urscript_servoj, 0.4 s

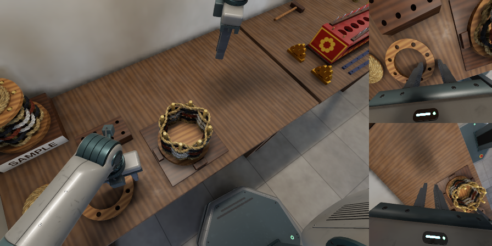R joints 106 10 -95 78 -75 91 13, 644 21 248, 0 0 -100, -82 58 0, 22. L joints 105 76 -121 123 84 -75 39, 451 440 44, 0 0 -100, -13 -99 0, 50. Torso joints 665. Base. Camera 267 362 701, 39 -24 -89, -45 -89 5
servoj([1.8434, 0.1741, -1.6522, 1.3661, -1.3028, 1.5879, 0.2278]) # right
rq_move(211) # right
servoj([1.8312, 1.3317, -2.1036, 2.1417, 1.4621, -1.3035, 0.6781]) # left
rq_move(156) # left
set_torso([0.665])
set_base([0.000, 0.000, 0.0000])

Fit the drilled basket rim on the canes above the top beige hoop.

servoj([1.8440, 0.1738, -1.6541, 1.3655, -1.3059, 1.5879, 0.2271]) # right
servoj([1.8045, 1.3240, -2.1112, 2.1323, 1.4419, -1.2767, 0.6817]) # left
set_base([0.000, 0.000, -0.0001])
